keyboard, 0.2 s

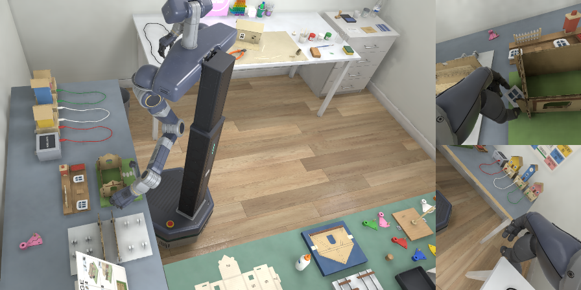R -123 1210 1777, -4 100 -5, -80 -6 -60, 17, tips 15 31 124, 24 63 126, 6 63 125, -10 40 66, -21 40 59. L -231 1373 820, -21 94 28, 79 -1 61, 30, tips 15 -16 124, 15 -78 125, 6 -43 75, -10 -40 67, -21 -39 60. Base. Camera 2147, 13 74 66, 99 -17 0

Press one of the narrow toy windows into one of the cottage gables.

L> a1 f2 x1
